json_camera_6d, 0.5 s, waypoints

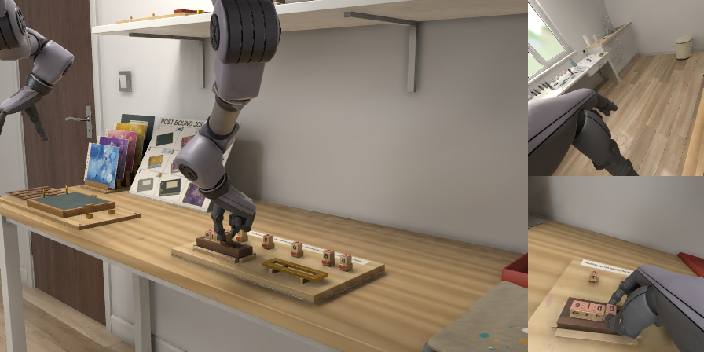R -77 129 1239, -16 89 42, 86 -8 50, 4, tips 16 31 124, 21 57 126, 5 44 68, -12 41 60, -27 39 55. L -621 -97 1427, -2 95 33, 96 -6 26, 96, tips 15 12 123, 26 -105 124, 5 -106 125, -16 -106 122, -40 -102 103. Camera 406, 0 -99 -17
{"right": {"position": [-0.077, 0.129, 1.239], "rotation": [-0.478, -0.441, 0.760, 0.863, -0.075, 0.499], "gripper": 0.004, "thumb": [0.016, 0.031, 0.124], "index": [0.021, 0.057, 0.126], "middle": [0.005, 0.044, 0.068], "ring": [-0.012, 0.041, 0.060], "little": [-0.027, 0.039, 0.055]}, "left": {"position": [-0.621, -0.097, 1.427], "rotation": [-0.268, -0.320, 0.909, 0.963, -0.065, 0.261], "gripper": 0.096, "thumb": [0.015, 0.012, 0.123], "index": [0.026, -0.105, 0.124], "middle": [0.005, -0.106, 0.125], "ring": [-0.016, -0.106, 0.122], "little": [-0.040, -0.102, 0.103]}}

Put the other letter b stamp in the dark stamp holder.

{"right": {"position": [-0.078, 0.134, 1.240], "rotation": [-0.478, -0.441, 0.760, 0.863, -0.076, 0.499], "gripper": 0.000, "thumb": [0.016, 0.037, 0.123], "index": [0.020, 0.052, 0.124], "middle": [0.005, 0.044, 0.068], "ring": [-0.011, 0.041, 0.060], "little": [-0.027, 0.039, 0.055]}, "left": {"position": [-0.621, -0.097, 1.426], "rotation": [-0.268, -0.320, 0.909, 0.963, -0.065, 0.261], "gripper": 0.096, "thumb": [0.015, 0.012, 0.123], "index": [0.026, -0.105, 0.124], "middle": [0.005, -0.106, 0.125], "ring": [-0.016, -0.106, 0.122], "little": [-0.040, -0.102, 0.103]}}
